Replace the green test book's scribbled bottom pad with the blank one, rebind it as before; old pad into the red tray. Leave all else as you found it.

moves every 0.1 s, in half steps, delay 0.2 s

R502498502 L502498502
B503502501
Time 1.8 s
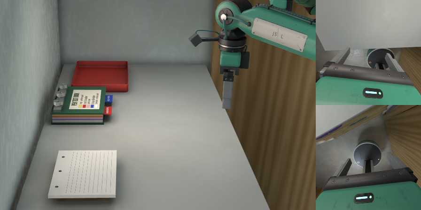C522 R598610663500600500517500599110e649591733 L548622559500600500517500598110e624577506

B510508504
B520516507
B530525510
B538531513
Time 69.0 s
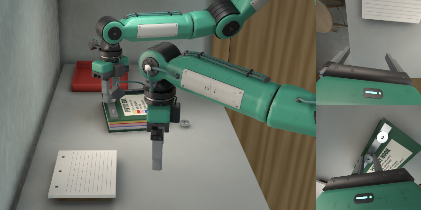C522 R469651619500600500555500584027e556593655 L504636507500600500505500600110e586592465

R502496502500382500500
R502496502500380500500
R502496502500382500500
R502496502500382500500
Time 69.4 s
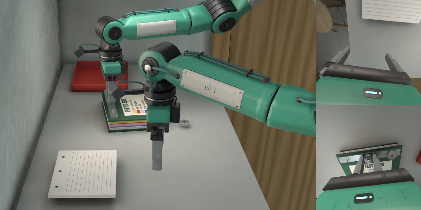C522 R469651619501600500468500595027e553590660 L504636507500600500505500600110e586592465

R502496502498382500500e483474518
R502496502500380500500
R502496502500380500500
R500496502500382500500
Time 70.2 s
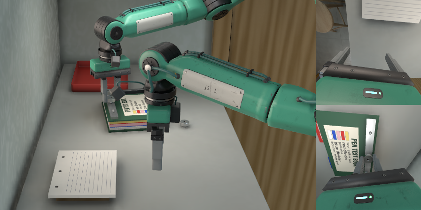C522 R470651619501600501409501458027e548582667 L504636507500600500505500600110e586592465

R500492502500382500500
R500490502498390502500
R500492502498432502500
R502496502500476500500
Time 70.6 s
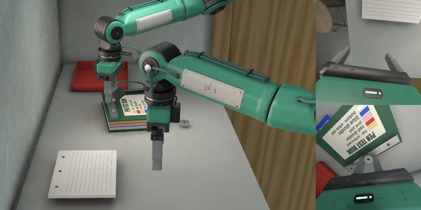C522 R470651619501600501488501401027e546578670 L504636507500600500505500600110e586592465

R502498502500496500500
hold
hold
R502480502500510502492
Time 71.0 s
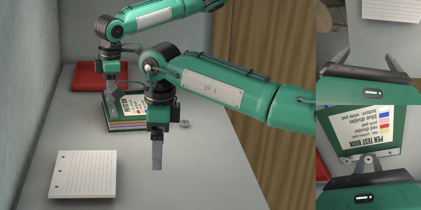C522 R469650619500600501519500402027e545577671 L504636507500600500505500600110e586592465

R508464504500526502500
R534470509500554500500e511504532
R562486514500580498500
R577498520500594498500
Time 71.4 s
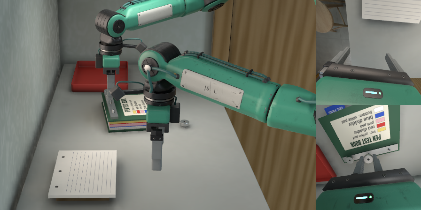C522 R470645619499600500504501400027e546577673 L504636507500600500505500600110e586592465

R583502523500600500500
R585504523500600500504
R583504521500600500500
R585504521500602498500
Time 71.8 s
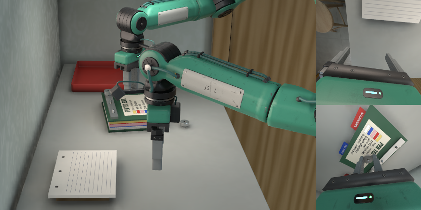C522 R487645623500600501438500422026e555585685 L504636507500600500505500600110e586592465

R585504521500602498500
R585504521500600500500
R583506521500600500500
R575512518500600500500
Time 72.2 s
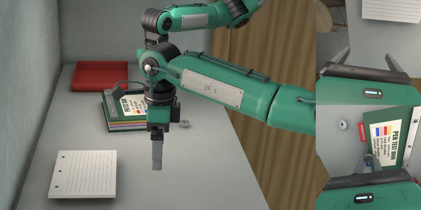C522 R505646628500600500401500487026e569596692 L504636507500600500505500600110e586592465

R560522516500594500500e572548488
R536536509500580500500
R516546504500564498500
R504548500500544500500
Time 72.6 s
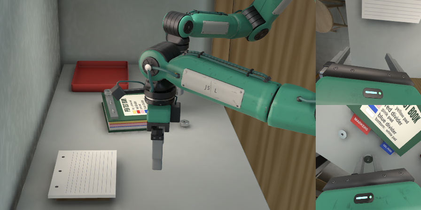C522 R520650631500600500417500556026e587606694 L504636507500600500505500600110e586592465

R502548500500524500500
R502540502
R502528502500502502500
R502514500
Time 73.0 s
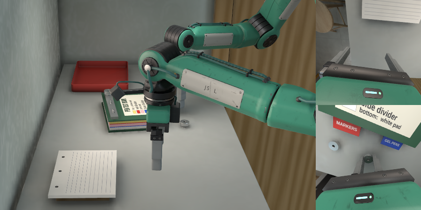C522 R521660631501600500436501577026e593611689 L504636507500600500505500600110e586592465

hold
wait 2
R502500502
R502500502500500500516
hold
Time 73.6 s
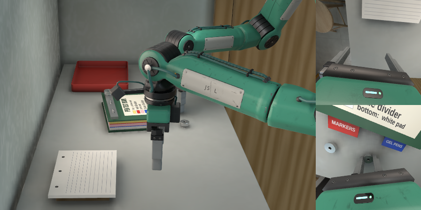C522 R521663631500600500436500577026e594612688 L504636507500600500505500600110e586592465

hold
hold
R502486500
R502464500500504500500
